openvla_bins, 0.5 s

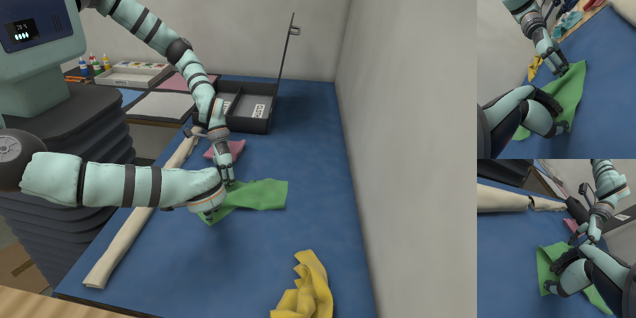R -69 136 696, 1 79 61, 8 -61 79, 17, tips 13 25 104, 18 54 105, 3 56 105. L -42 62 800, 2 84 54, -43 -48 76, 17, tips 13 -26 104, 18 -55 105, 3 -56 105. Base. Camera 527, 0 -81 -58

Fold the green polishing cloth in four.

128 128 129 128 128 128 10 128 130 127 128 127 128 128 126 127 129 128 127 128 128 128 0 128 125 128 128 131 127 128 131 128 128 128 128
